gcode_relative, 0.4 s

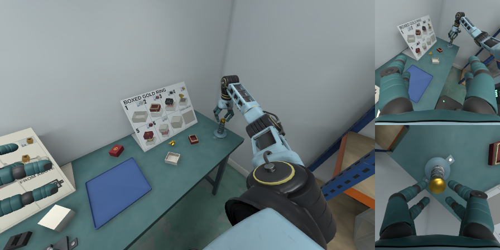R 436 -635 116, -1 0 -100, 65 76 0, 38, tips 18 -27 131, 19 27 132, -19 24 131, -19 -24 131. L 368 57 390, 32 -86 -40, -89 -41 17, 112, tips 19 66 131, 19 -66 131, -19 -66 131, -19 66 131. Base. Camera 117 -59 563, 58 -52 -63, -67 -74 0

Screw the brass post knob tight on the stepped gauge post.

T1 G91 G1 X2.1 Y15.7 Z0.7 A0.2 B-0.3 C48.7 S37.5
